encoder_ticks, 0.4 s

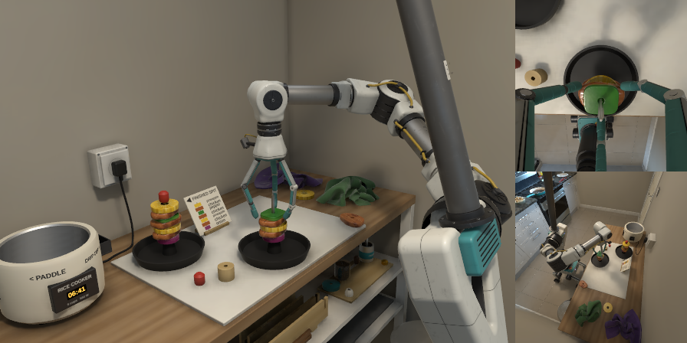R joints 142 34 -105 92 -62 95 -4, 570 -82 950, 0 0 -100, -51 -86 0, 73, tips 0 -43 200, 37 22 199, -37 21 199. Torso joints 134. Base. Camera -104 776 1411, 61 -73 -31, -77 -63 -4
3666,2433,858,3091,1342,3126,1998,73,0,-43,200,37,22,199,-37,21,199,134,0,0,2048

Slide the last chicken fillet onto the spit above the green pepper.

3683,2460,865,3074,1345,3162,1965,76,0,-46,200,40,23,200,-39,22,199,134,0,0,2048
